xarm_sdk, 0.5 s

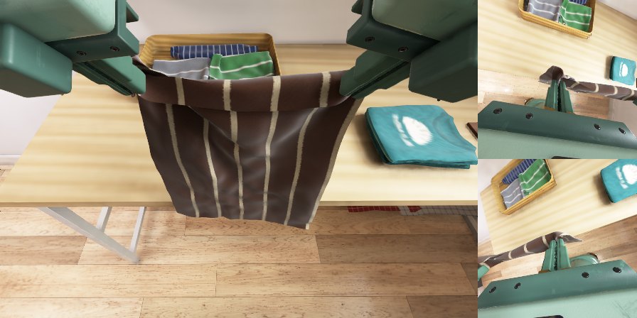R 382 -113 1099, 50 13 -86, -12 -97 -21, 2. L 385 105 1100, 50 -13 -86, -3 -99 14, 3. Base. Head 0 54. Camera 195 0 1236, 58 0 -81, 0 -100 0
right.set_servo_cartesian([382.3, -112.9, 1098.7, -166.3, -27.8, -13.4])
right.set_gripper_position(18)
left.set_servo_cartesian([384.6, 105.0, 1100.0, 170.7, -29.8, 3.0])
left.set_gripper_position(21)
base.move(0.0, 0.0, 0.0)
head.move(0.0, 54.4)

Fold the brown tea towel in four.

right.set_servo_cartesian([453.2, -112.9, 1091.8, -166.2, -28.0, -13.4])
right.set_gripper_position(42)
left.set_servo_cartesian([456.3, 106.2, 1092.2, 170.7, -30.0, 3.1])
left.set_gripper_position(35)
